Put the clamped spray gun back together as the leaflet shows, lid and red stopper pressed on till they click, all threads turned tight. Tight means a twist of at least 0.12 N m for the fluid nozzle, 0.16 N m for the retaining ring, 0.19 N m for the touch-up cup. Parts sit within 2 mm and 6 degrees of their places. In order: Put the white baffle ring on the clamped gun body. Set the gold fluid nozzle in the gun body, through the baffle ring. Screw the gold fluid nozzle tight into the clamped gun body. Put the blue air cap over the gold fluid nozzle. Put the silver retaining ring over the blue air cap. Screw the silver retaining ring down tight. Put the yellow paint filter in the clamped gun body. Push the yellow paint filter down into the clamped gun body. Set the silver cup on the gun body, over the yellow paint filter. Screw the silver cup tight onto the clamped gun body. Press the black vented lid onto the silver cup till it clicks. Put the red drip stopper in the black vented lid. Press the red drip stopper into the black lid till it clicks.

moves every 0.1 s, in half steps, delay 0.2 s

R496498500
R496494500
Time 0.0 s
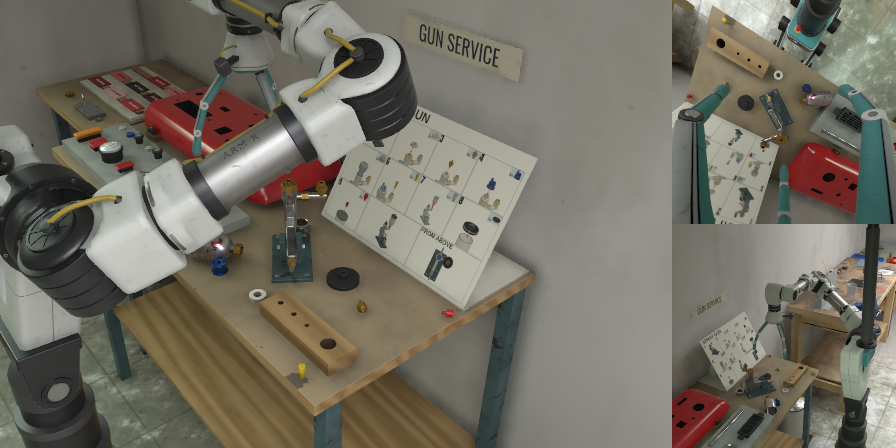C533 R465630519500600500437500578175t500404700i583548700m417548700e508572440

R496484500e506510503
R497468499e508510507
R496454500e508502510
R496442500e504488507
R496430500e499478507
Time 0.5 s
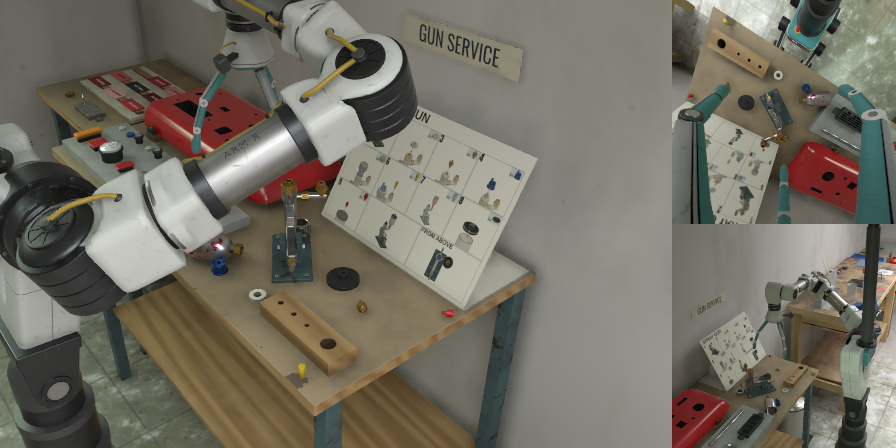C533 R465628519500600500437499578175t500404700i583548700m417548700e509572441

R496434500e498474505
R497440499e498472505
R498446501e499468503
R498444501e499464503
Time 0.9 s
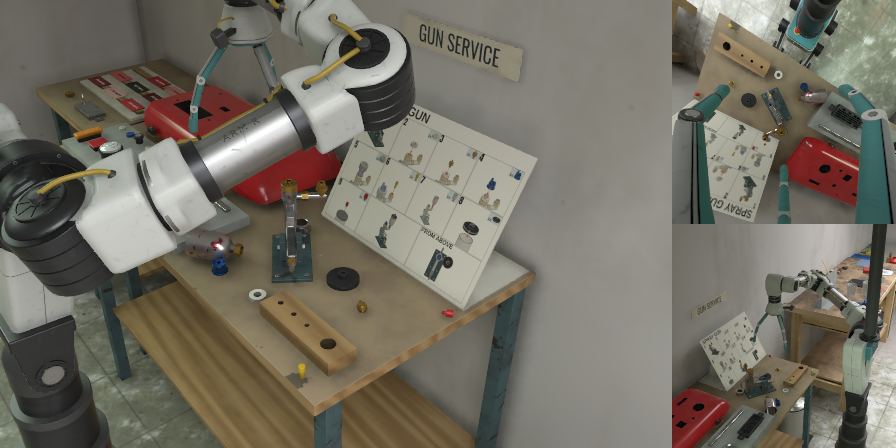C533 R464618519500600500437499578175t500404700i583548700m417548700e509569442

R496440502e499462503
R496440502e499462503
R496442500e499462503
R497446499e501464502
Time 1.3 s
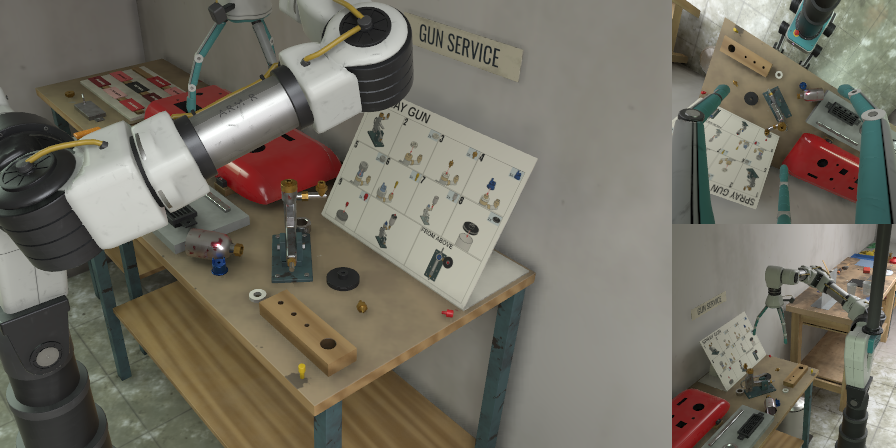C533 R465609519499600500437499578175t500404700i583548700m417548700e508563443

R498446501e501462502
R498442501e502462504
R496442502e502462504
R496442500e503464505
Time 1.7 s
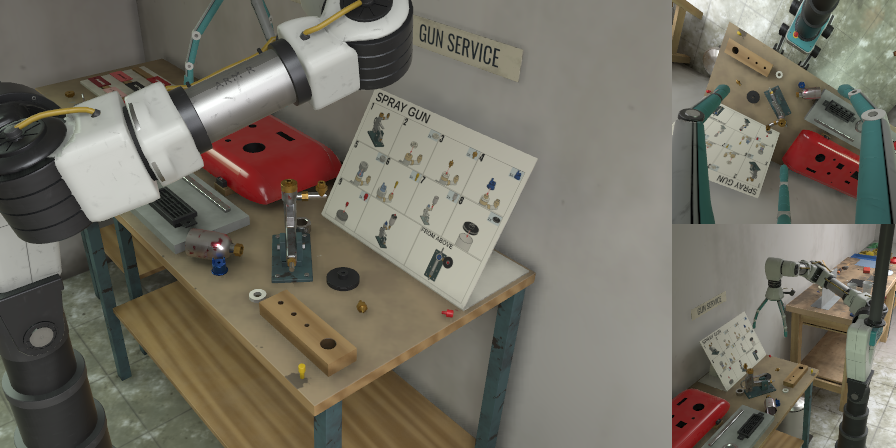C533 R465600519499600500437499578175t500404700i583548700m417548700e508556444

R496450500e503468505
R496464500e505482504
R498478501e503494505
Re502502504
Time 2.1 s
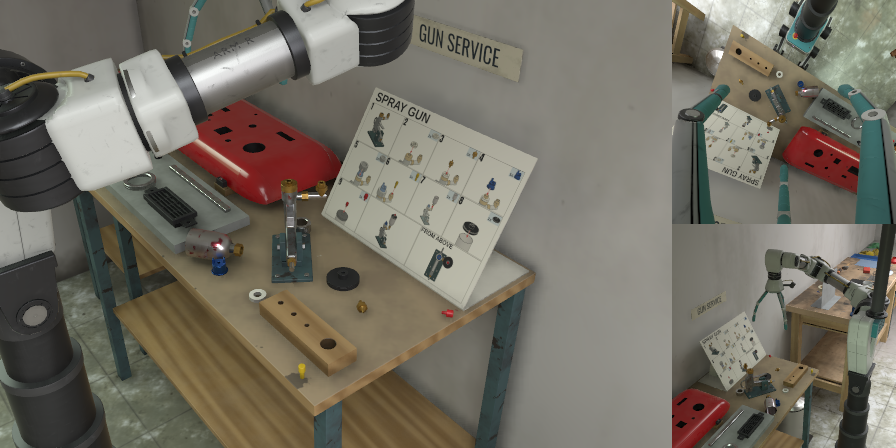C533 R465591519499600500437499578175t500404700i583548700m417548700e508550445

hold
R496496500
hold
hold
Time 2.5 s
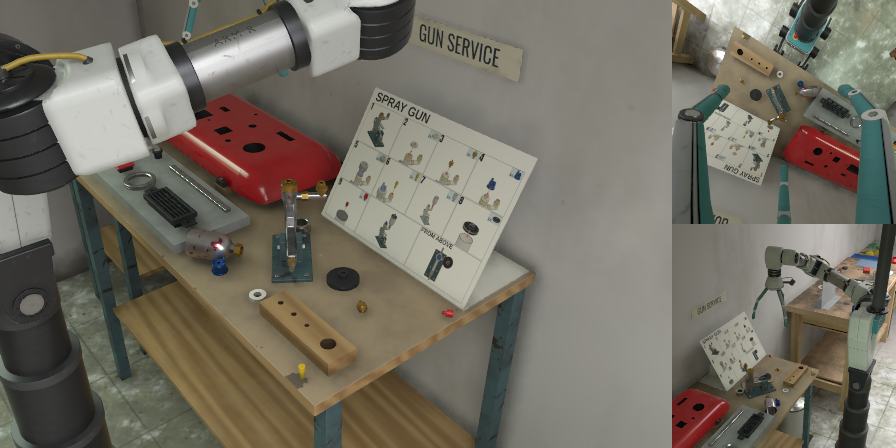C533 R465589519500600500437500578175t500404700i583548700m417548700e508549446

hold
B500503500
B500512500
B500527500
B500542500
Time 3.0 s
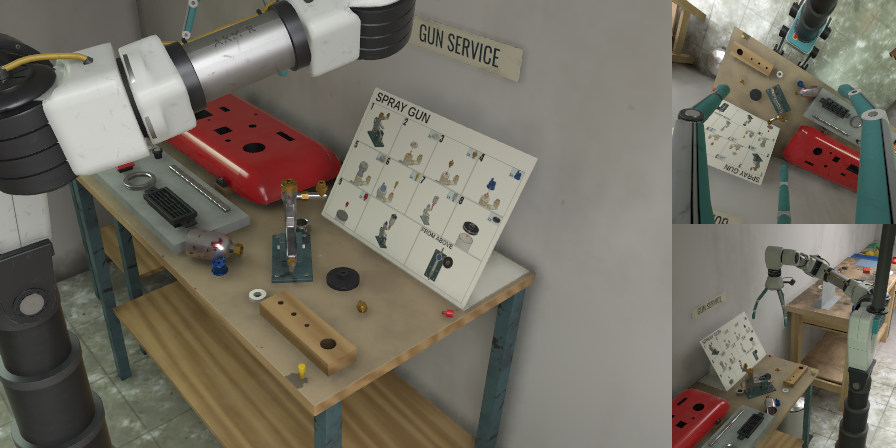C533 R465589519499600500437499578175t500404700i583548700m417548700e508549446

B500554499
B500560499
B500562499
B500558500
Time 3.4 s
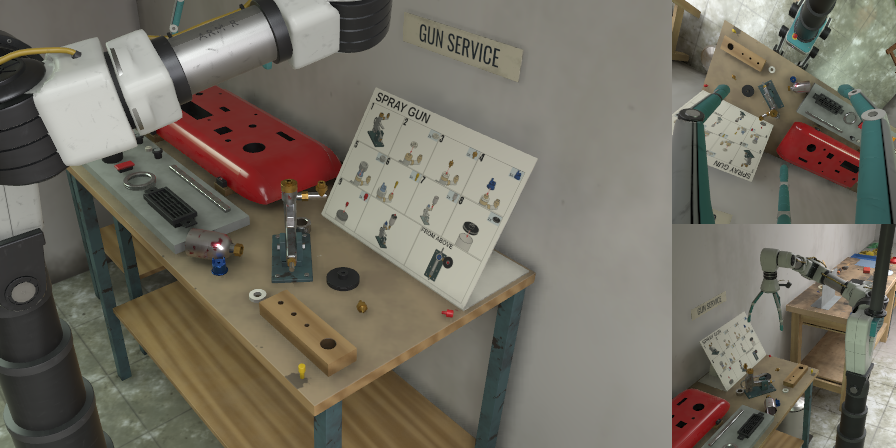C533 R456589530499600501437499578175t500404700i583548700m417548700e497549460

B500550500
B500539500
B500526500
B500512500
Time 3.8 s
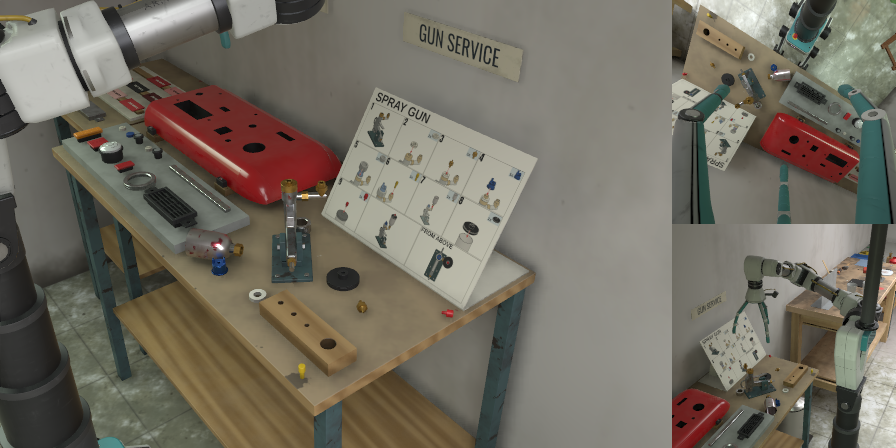C533 R438589553500600500437500578175t500404700i583548700m417548700e482549478

hold
hold
hold
hold
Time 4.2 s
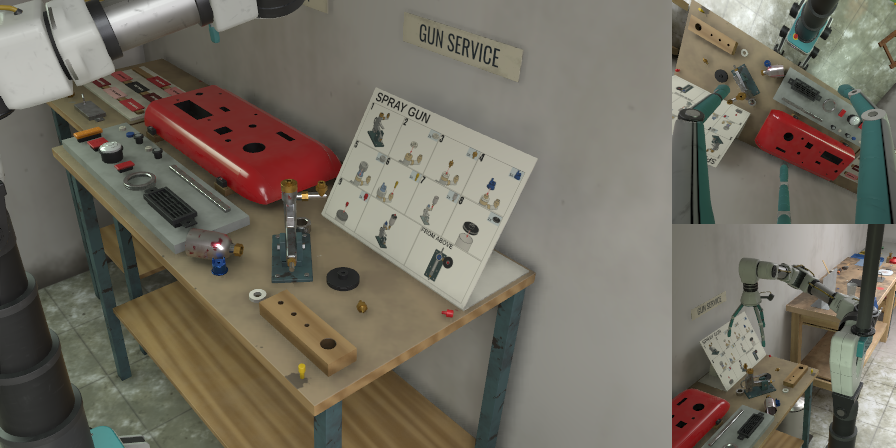C533 R434589557500600500438500578175t500404700i583548700m417548700e479549481

hold
R499510494499502498500t500502500i498499500m502499500e507496480 B500500500
R508524477500504500500t500508500i493496500m507496500e514482451
R520554454500510500500t500512500i490494500m510494500e522474419
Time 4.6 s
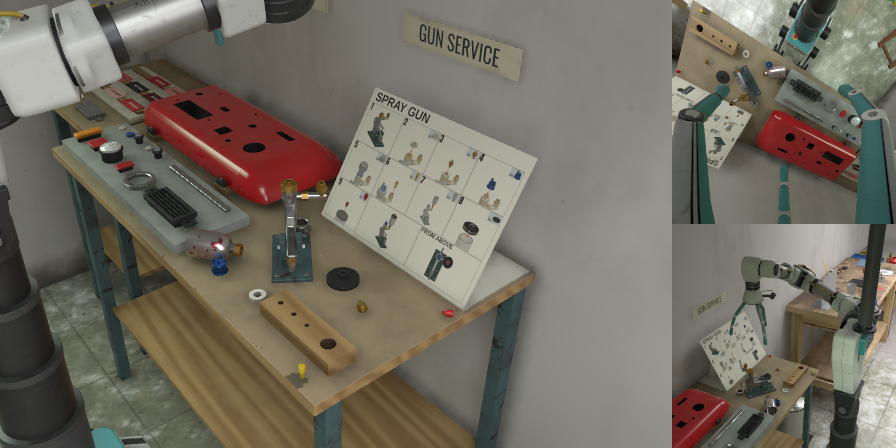C533 R436589555499600500438499578175t500404700i583548700m417548700e479549482

R529580441500518500500t500511500i490495500m510494500e524472402
R530604438500526500500t500511500i491495500m509495500e526498403
R530614438500530500500t500511500i491495500m510495500e527524412
R530618438500534500500t500511500i491494500m509495500
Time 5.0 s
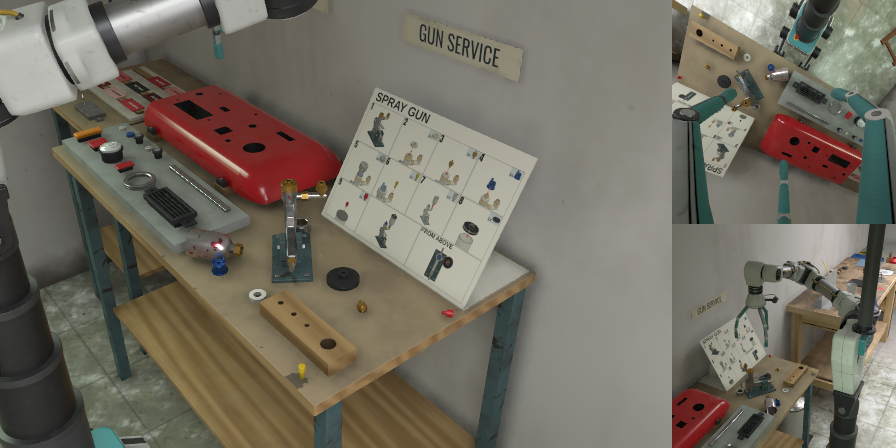C533 R439596550500600500441500581155t500416700i572542700m428542700e482546472

R528620439500538500500t500511500i491494500m509494500
R527622437500540500500t500511500i491494500m509494500
R527622437500540500500t500511500i490495500m510494500
R527622437500542500500t500511500i490495500m510495500
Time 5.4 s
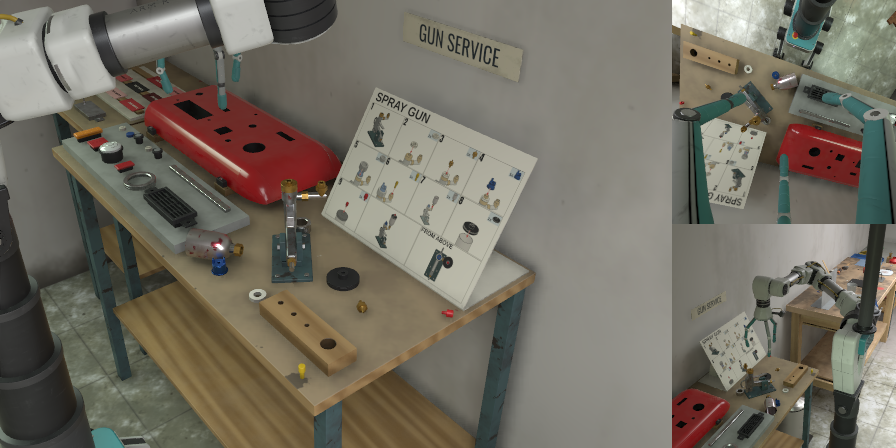C533 R444615540500600500457500590127t500431700i561535700m439535700e486551459

R528622439499542498500t500511500i490495500m510495500e510580423
R528620439499544498500t500511500i490494500m510494500
R528620439499542498500t500512500i490494500m510494500
R530620438500542500500t500512500i490494500m510494500
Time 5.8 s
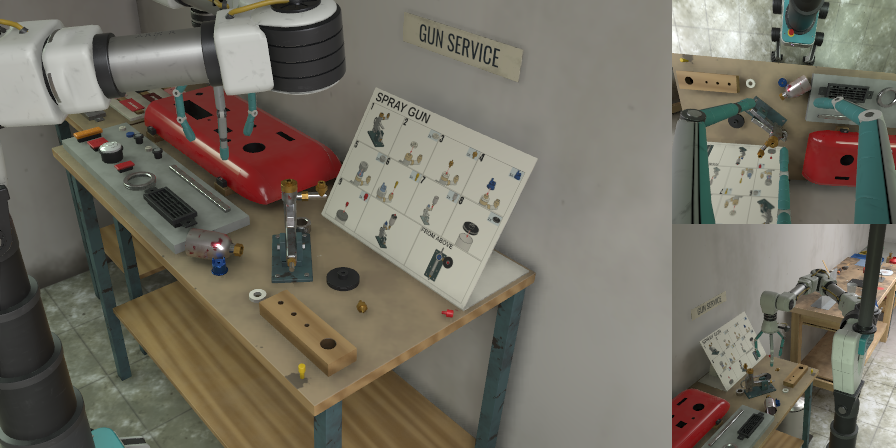C533 R450635529500600500479500598097t500446700i548528700m452528700e489563447

R530622438500540500500t500512500i490494500m510494500
R530622438499540498500t500512500i489494500m511494500
R528622439499538498500t500506500i489494500m511494500
R527624442501534497500t500506500i495497500m505497500
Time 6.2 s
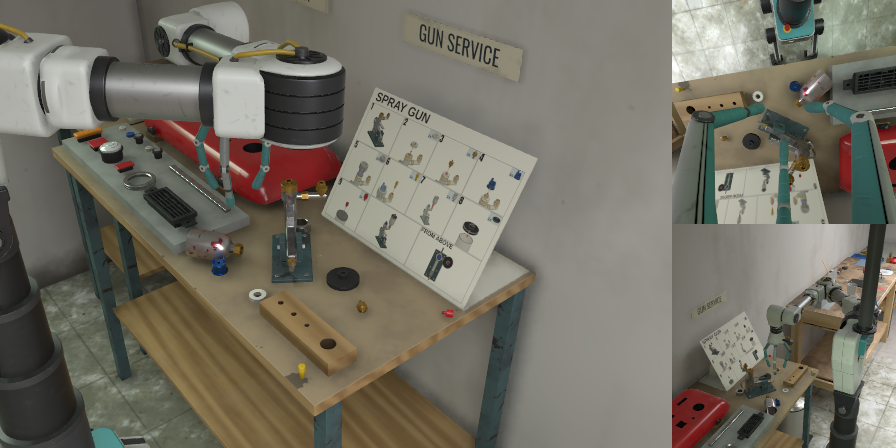C533 R455655519499600500503500600067t500462700i535521700m465520700e488575435

R525624443501530497500t500501500
R522620449502524499500t500507498i494496498m506497498e478548448
R518610458500516500500t500502500i498499500m502499500e482538460
R513588470t500505499i494496499m506496499
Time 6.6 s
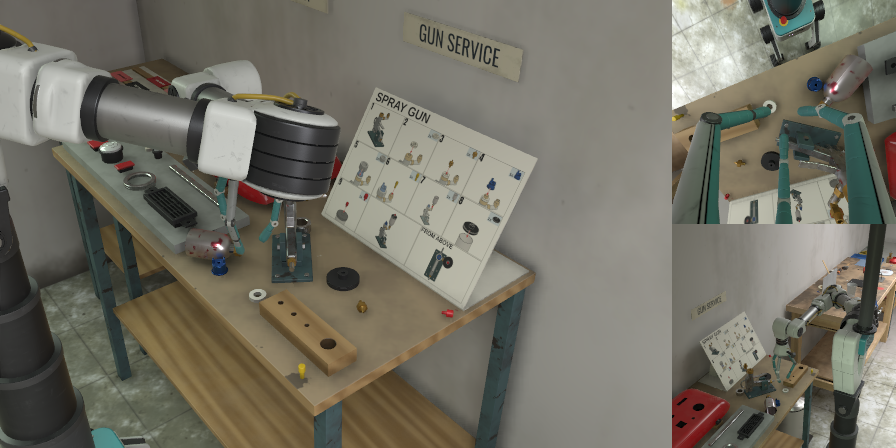C533 R460676510500600500523500597048t500470700i527515700m474515700e486586424

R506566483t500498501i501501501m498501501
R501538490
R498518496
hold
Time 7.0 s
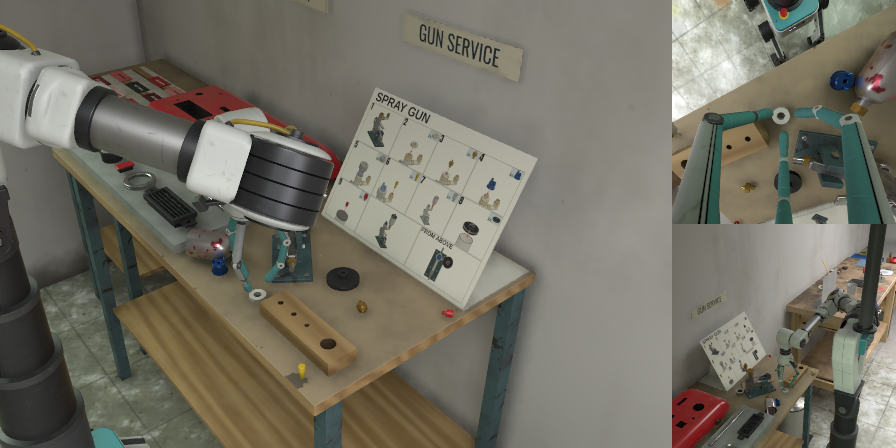C533 R463692504500600499530501595037t500474699i522512699m479512699e483591420

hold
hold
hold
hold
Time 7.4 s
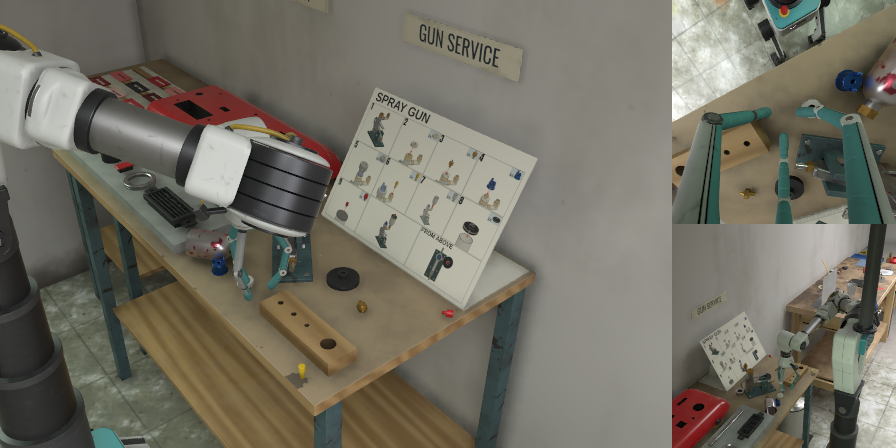C533 R463694503500600500530500595043t500472700i524514700m476514700e483593420

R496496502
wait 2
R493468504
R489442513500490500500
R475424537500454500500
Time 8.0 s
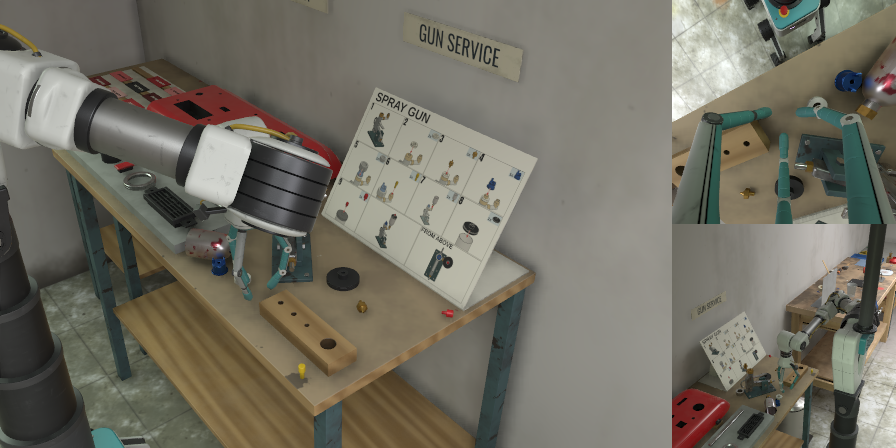C533 R463694504500600500530500595043t500472700i524514700m476514700e483593420

R462432560500414500500e521466559
R457480567499384498500
R462530560499378498500
R475562537500402500500
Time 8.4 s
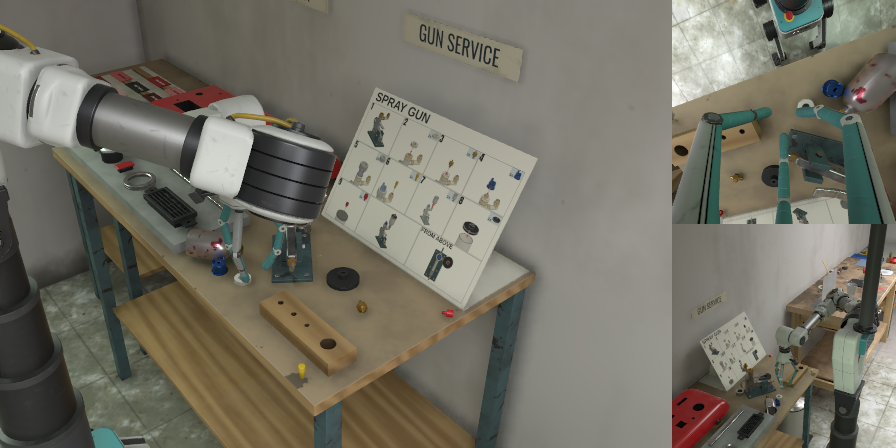C533 R460685508500600500510500599043t500472700i524514700m476514700e485589424

R486564519500434500500
R494544506
hold
hold
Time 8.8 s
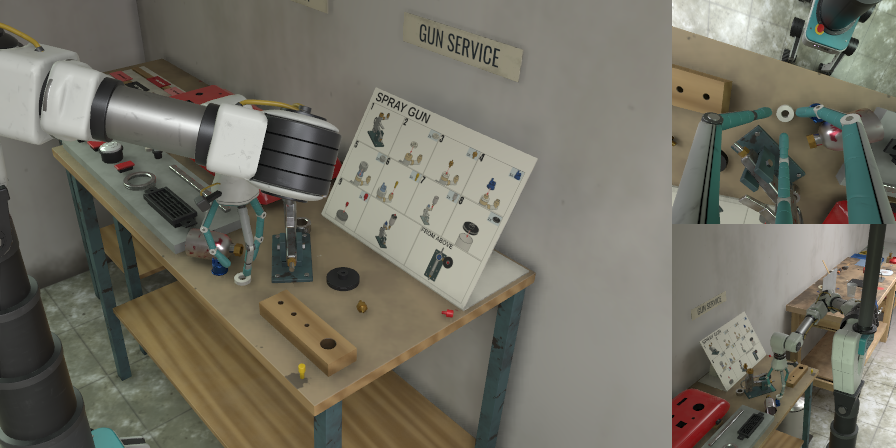C533 R456691516500600500454501589043t500472700i524514700m476514700e486591435

hold
hold
R496510502500500500500
R496520502
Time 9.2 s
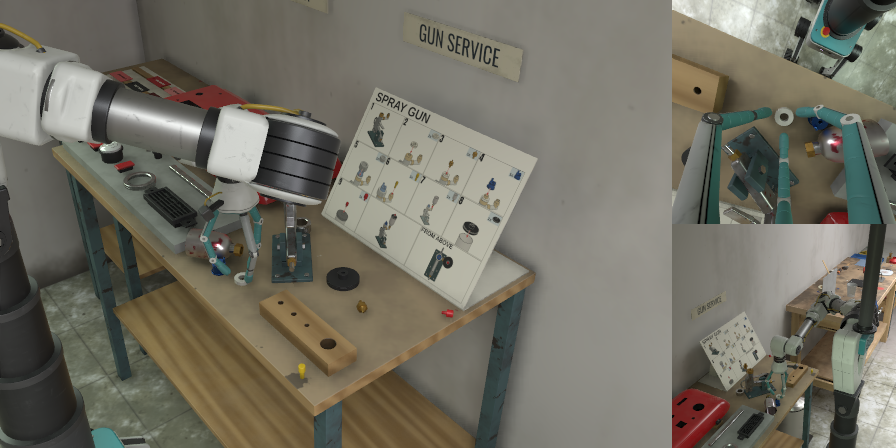C533 R455694516500600500449500586043t500472700i524514700m476514700e486592435

R498526501
R498522501
hold
hold
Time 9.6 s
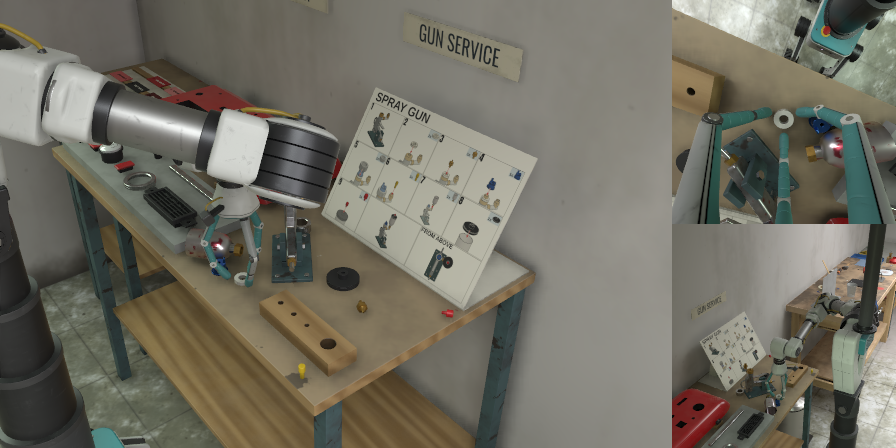C533 R455697516500600500449500586043t500472700i524514700m476514700e486594436

R497502499
Ri501501500
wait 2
Rt500506500i495498500m505498500
Rt500510500i491495500m509495500
Rt500506498i493496498m507496498
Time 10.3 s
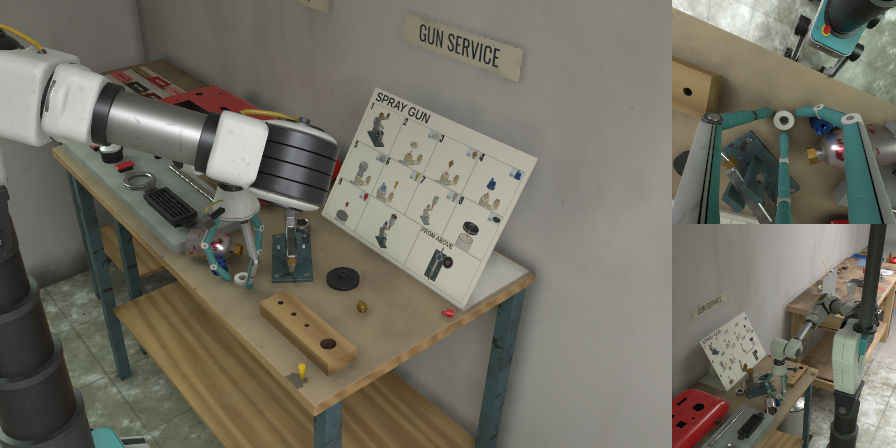C533 R456698516500600500449500586043t500472700i524514699m476514699e486595436

Rt500511497i487492496m514492496
Rt500514496i483490494m518490494
Ri484491495m517491495
R497486499500496500500m516491495
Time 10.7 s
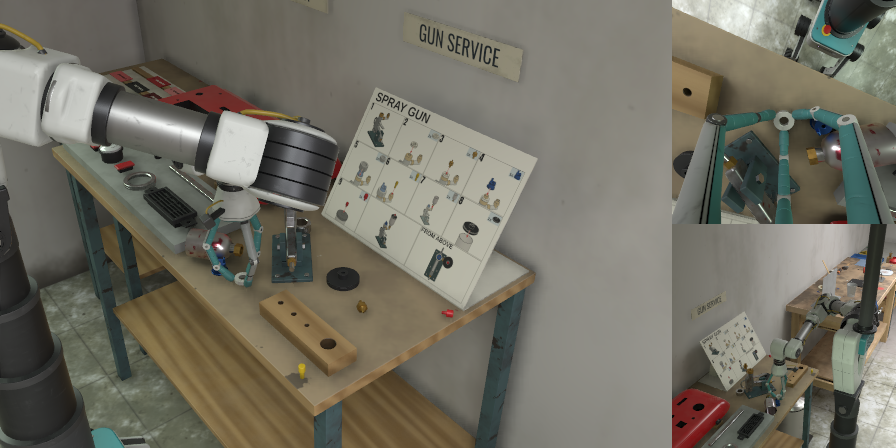C533 R456698516500600500449500586028t500480698i518510698m482510698e485595436

R496462500500492500500e505474493
R499426503500482500500e510450490
R501392506500470500500
R510372518500458500500
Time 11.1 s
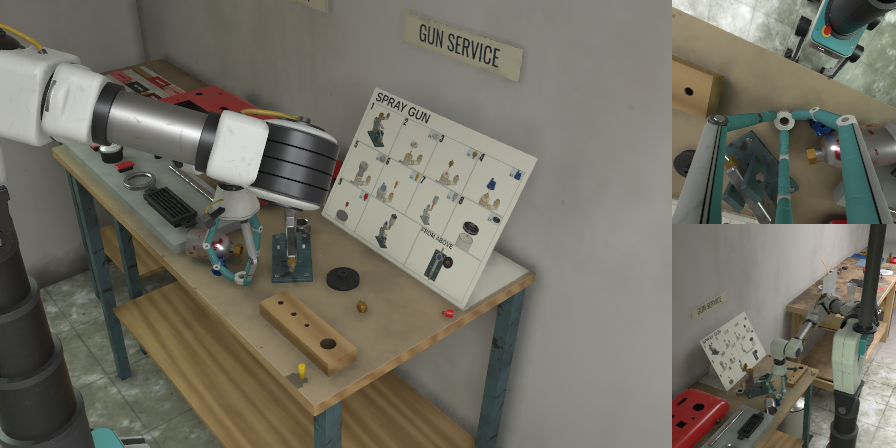C533 R455697516500600500448500585026t500481699i517510698m483510699e486594436

R521366534500446500500
R535372556498440501500
R548384574498434501500
R559398591498434501500
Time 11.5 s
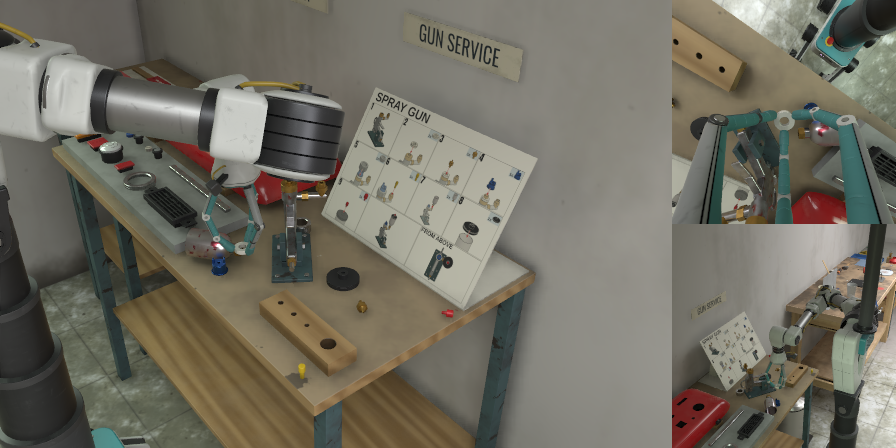C533 R457678518500600501432500573026t500481699i517510698m483510699e488583435

R567412600500436500500e503442571
R570426605500442500500
R571442603499452498500
R556470585499464498500
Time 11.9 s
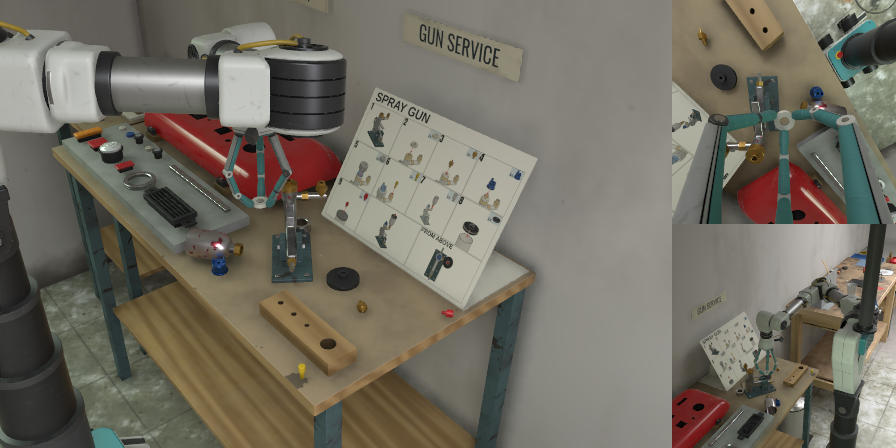C533 R466661531500600500410500544026t500481699i517510698m483510699e489572445

R536504553
R515522524
hold
hold
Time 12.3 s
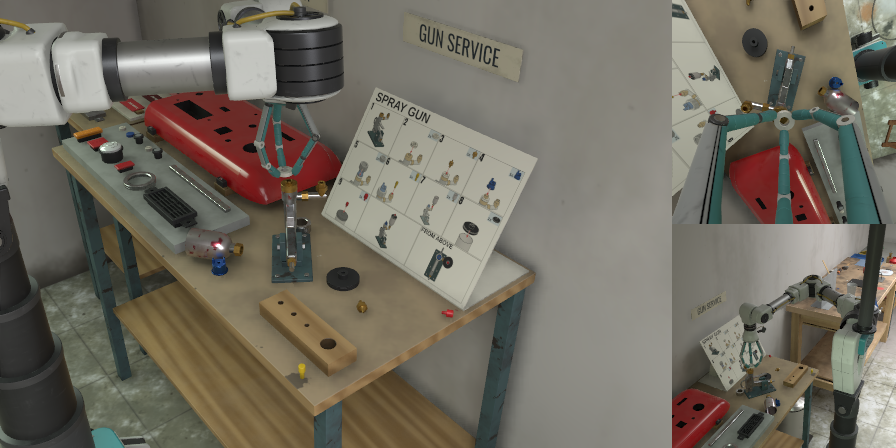C533 R476655546500600499402500522026t500481699i517510698m483510699e488568457

R496502500502500499500
hold
hold
R498500501t500511496i485490494m517491494
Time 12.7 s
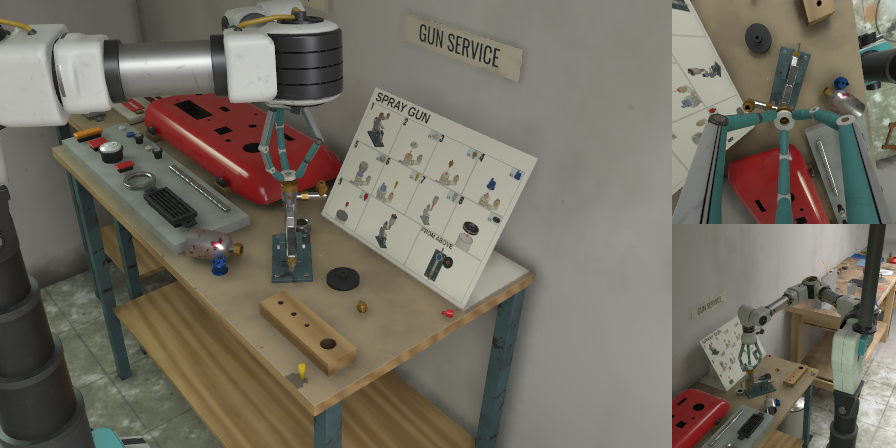C533 R477658547500600500402500521026t500481699i517510698m483510699e488570457

R498502501
R498506501
R497508499
R497512499
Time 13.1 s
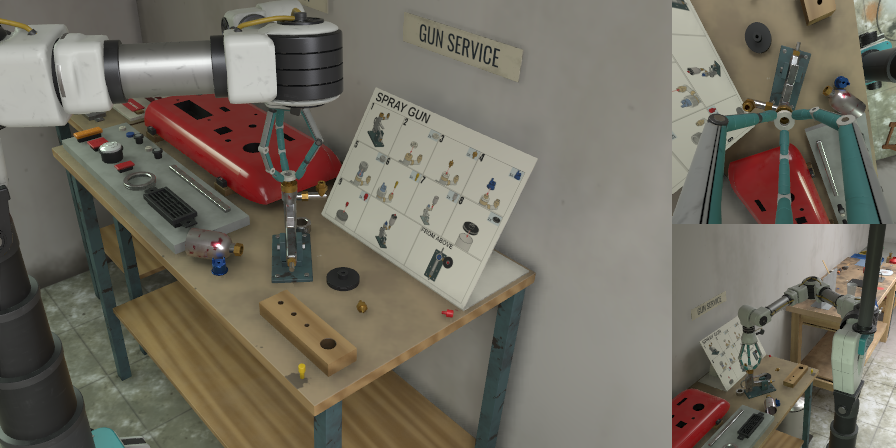C533 R477658547500600500402500521026t500481698i517510698m483511699e488570457

R497512499
R497510499
hold
hold
